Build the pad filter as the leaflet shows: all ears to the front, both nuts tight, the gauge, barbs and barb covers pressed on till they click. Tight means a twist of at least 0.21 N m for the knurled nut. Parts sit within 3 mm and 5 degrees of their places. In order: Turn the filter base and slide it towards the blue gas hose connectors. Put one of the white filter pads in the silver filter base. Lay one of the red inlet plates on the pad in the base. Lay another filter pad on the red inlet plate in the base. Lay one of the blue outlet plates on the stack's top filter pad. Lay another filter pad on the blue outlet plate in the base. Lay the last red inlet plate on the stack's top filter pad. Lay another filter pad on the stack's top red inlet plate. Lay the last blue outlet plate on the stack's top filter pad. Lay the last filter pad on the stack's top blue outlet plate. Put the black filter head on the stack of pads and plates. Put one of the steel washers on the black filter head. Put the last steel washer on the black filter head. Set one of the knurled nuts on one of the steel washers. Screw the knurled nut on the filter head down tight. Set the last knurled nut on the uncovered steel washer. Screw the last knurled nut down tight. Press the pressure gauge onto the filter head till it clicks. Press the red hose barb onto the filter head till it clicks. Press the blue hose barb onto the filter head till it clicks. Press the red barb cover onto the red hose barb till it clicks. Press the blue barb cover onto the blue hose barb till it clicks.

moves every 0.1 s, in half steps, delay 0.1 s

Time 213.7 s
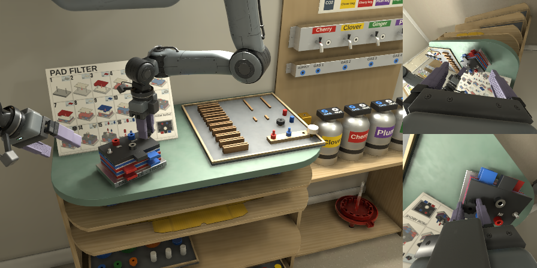C531 R455658514500600500457500410031e534591498 L417624444549573547413543524094e326537441

R501500502500582500500
R501500502500596500500
R501500502500606500500
R501500502500610500500
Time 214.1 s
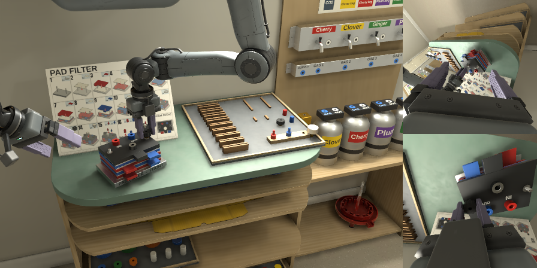C531 R455658514500600500411500454031e537590496 L417624444549573547413543524094e326537441

R501500502500610500500
R501500502500610500500
R501500502500610500500
R501500502500610500500
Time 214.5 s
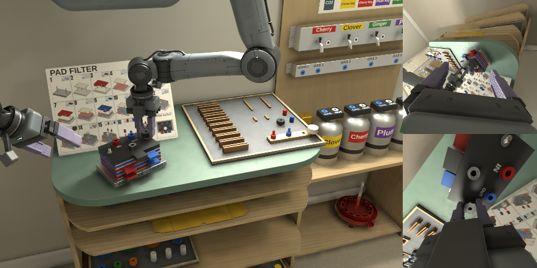C531 R455658514500600500406500534031e541589495 L417624444549573547413543524094e326537441

R501500502500608500500
R503500501500608500500
R503500501500608500500
R503500501500610500500
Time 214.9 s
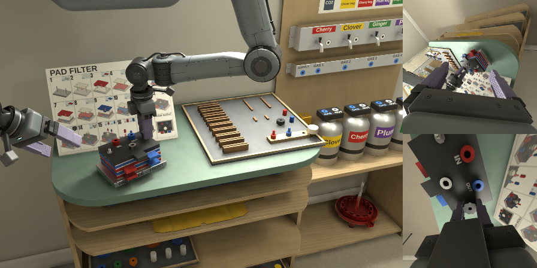C531 R455658514500600500462500592031e542588494 L417624444549573547413543524094e326537441

R503500501500610500500
R503500501500608500500
R503500501500608500500
R503500501500608500500
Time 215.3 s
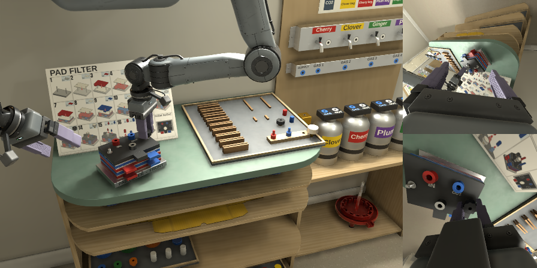C531 R455658514500600500543500590031e542589494 L417624444549573547413543524094e326537441

R503500501500608500500
R503500501500608500500
R502500499500608500500
R502500499500608500500e474508493
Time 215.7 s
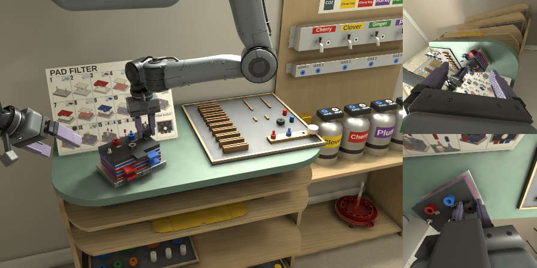C531 R455658514500600500596500529031e540589494 L417624444549573547413543524094e326537441

R502500499500608500500
R502500499500608500500
R502500499500608500500
R502500499500608500500e485504491
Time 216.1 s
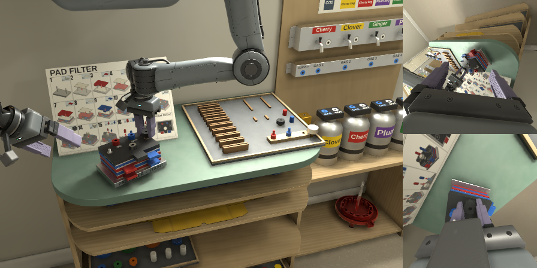C531 R455658514500600500586500449031e534591494 L417624444549573547413543524094e326537441

R502500499500606500500e498500494
R500500500500602500500e502500496
R500500500500594500500e502502499
R500500500500578500500e502502499
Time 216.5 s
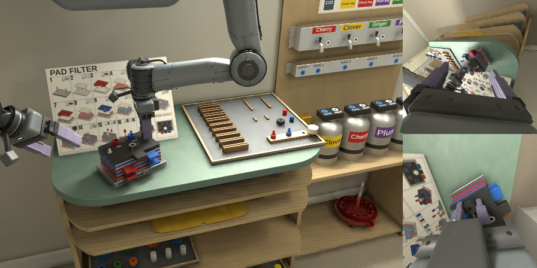C531 R455658514500600500523500403031e532591492 L417624444549573547413543524094e326537441

R500500500500558500500e502500499
R500500500500534500500
hold
hold
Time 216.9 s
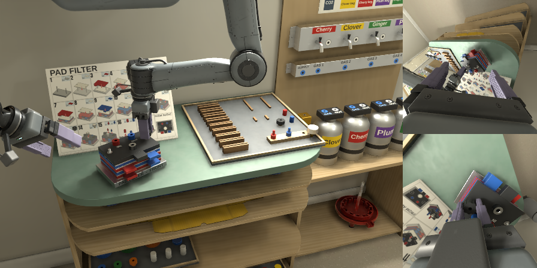C531 R455658514500600500487500401031e532591492 L417624444549573547413543524094e326537441

R500500500500500500511
hold
hold
hold
R500500500500498500500
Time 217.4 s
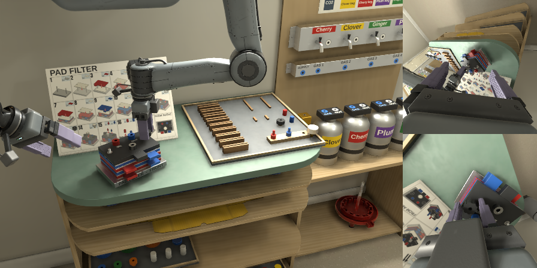C531 R456658514500600500486500401042e532591492 L417624444549573547413543524094e326537441

R500500500500482500500
R500500500500462500500
R501500502500440500500
R500500500500420500500
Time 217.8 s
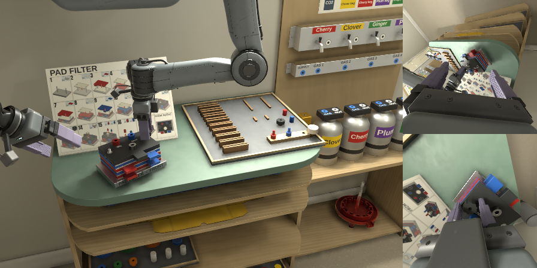C531 R455658514500600500501500400042e533591493 L417624444549573547413543524094e326537441

R500500500501404502500
R500498500499396503500
R502500499500392500500
R500498500500392500500
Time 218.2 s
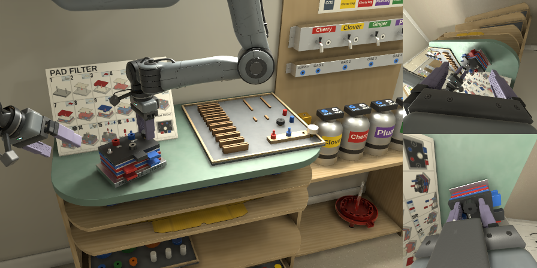C531 R456658514500600500565500424042e538590493 L417624444549573547413543524094e326537441

R498498501500394500500
R499500498500394500500
R500500500500392500500
R501500502498392501500
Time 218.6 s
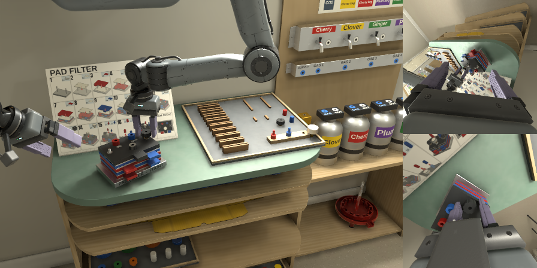C531 R455658514500600501600500497042e541589495 L417624444549573547413543524094e326537441

R500500500498394501500
R499500498500392500500
R500500500500392500500
R500500500500394500500
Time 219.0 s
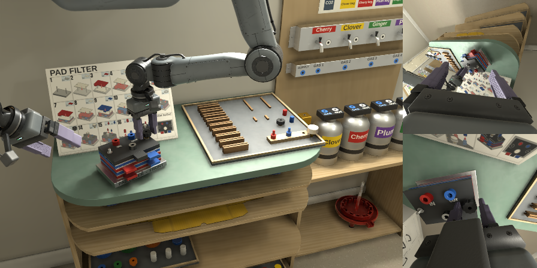C531 R455658514500600500570500572042e543588494 L417624444549573547413543524094e326537441

R499500498500392500500
R498500501500392500500
R500500500500392500500
R502500499500392500500
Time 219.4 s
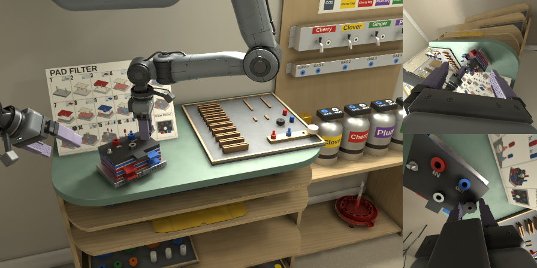C531 R455658514500600500494500600042e542589494 L417624444549573547413543524094e326537441

R500500500500392500500
R500500500499394498500
R500500500499394498500
R500500500500392500500
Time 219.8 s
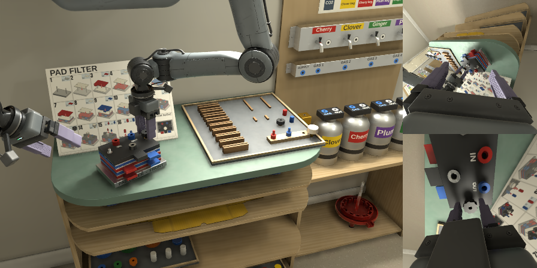C531 R456658514500600500423500563042e539590495 L417624444549573547413543524094e326537441

R498498501500392500500
R500500500500392500500
R499500498500394500500e483504511
R501500502500394500500e493502500
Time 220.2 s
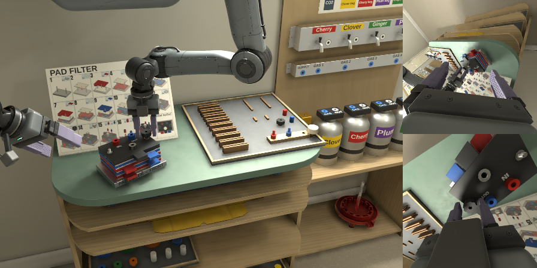C531 R455658514500600500401500486042e534591499 L417624444549573547413543524094e326537441

R501500497499398498500e497502492
R501500497500404500500e500500496
R500500500500422500500e502500499
R501500502500442500500
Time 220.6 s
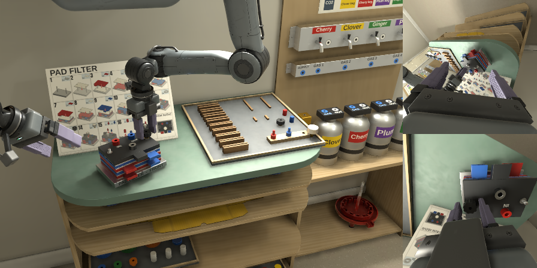C531 R455658514500600500440500420042e533591499 L417624444549573547413543524094e326537441

R500500500500466500500
hold
hold
R499500498500502500460
